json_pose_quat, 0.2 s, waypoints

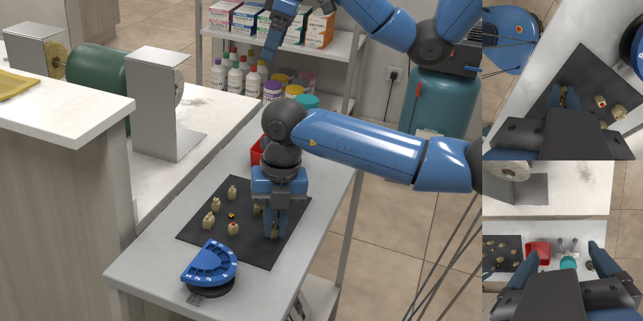R 558 -222 232, 25 0 -97, 0 -100 0, 94. L 465 149 26, 0 0 -100, 96 27 0, 14. Base. Camera 364 870 632, 19 -82 -54, -97 -25 4
{"right": {"position": [0.558, -0.222, 0.232], "rotation": [0.001, 0.992, 0.001, 0.126], "gripper": 0.094}, "left": {"position": [0.465, 0.149, 0.026], "rotation": [0.001, 0.606, 0.795, -0.001], "gripper": 0.014}, "base": [0.000, 0.000, 0.000]}

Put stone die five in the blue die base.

{"left": {"position": [0.465, 0.151, 0.034], "rotation": [0.001, 0.623, 0.782, -0.001], "gripper": 0.008}}
